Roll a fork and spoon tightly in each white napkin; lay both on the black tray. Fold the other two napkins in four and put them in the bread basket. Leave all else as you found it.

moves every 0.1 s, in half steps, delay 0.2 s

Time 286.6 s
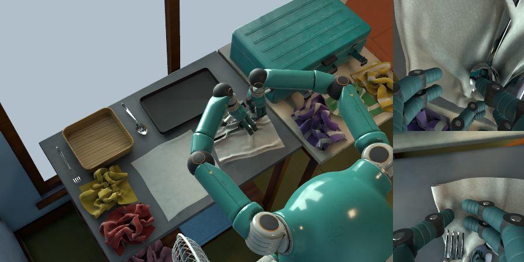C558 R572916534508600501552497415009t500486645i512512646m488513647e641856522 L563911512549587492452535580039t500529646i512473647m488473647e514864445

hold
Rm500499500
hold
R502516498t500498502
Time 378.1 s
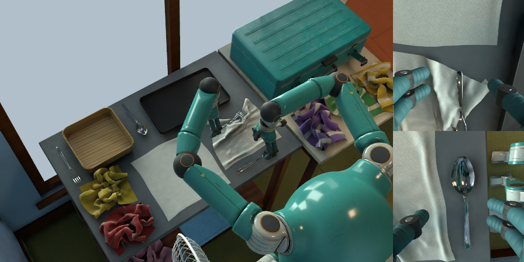C558 R575902484502600499550498414070t500455646i512543646m488543646e637851521 L522899505503600496448505585070t500544646i512457647m488458647e502849436

R500502498500500500500
hold
hold
Rt500498501i500502501m500502501
Rt500490502i500510502m500510502
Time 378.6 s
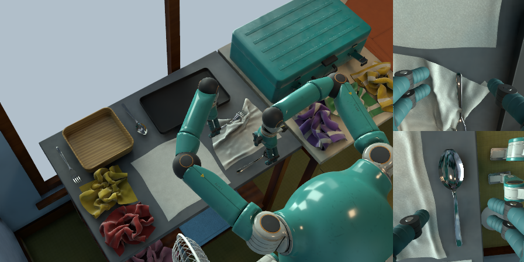C558 R575903480500600499551499414070t500456646i512543646m488543646e636851521 L522899505502600496448505585070t500544646i512457647m488457647e502848435

Rt500480502i500517502m500517502
Rt500476500i500526500m500526500
Rt500479498i500519499m500519499
Rt500488498i500515498m500515498
Rt500493498
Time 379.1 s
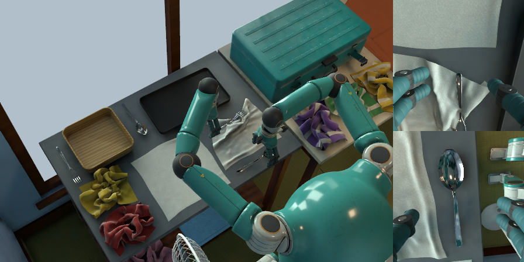C558 R575903480501600499551499414104t500438648i512559649m488559649e636851521 L522899505502600496448505585070t500544646i512457647m488457647e502849435

Rt500497499
Rt500499500i500500499m500500499
Rt500513500i500491500m500491500
Rt500513500i500488500m500489500
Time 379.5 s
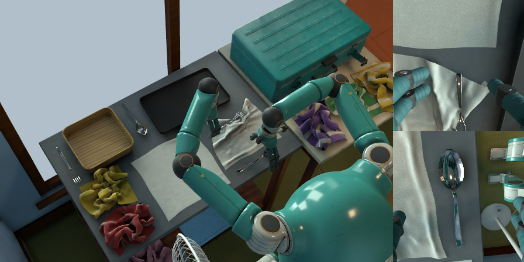C558 R575903480501600499551499414126t500425645i512574647m488574647e636851521 L522899505502600496448505585070t500544646i512457647m488457647e502849435

Ri500489500m500489500
Rt500507499i500489499m500489499
Rt500506500i500489500m500489500
Rt500506500i500489500m500489500
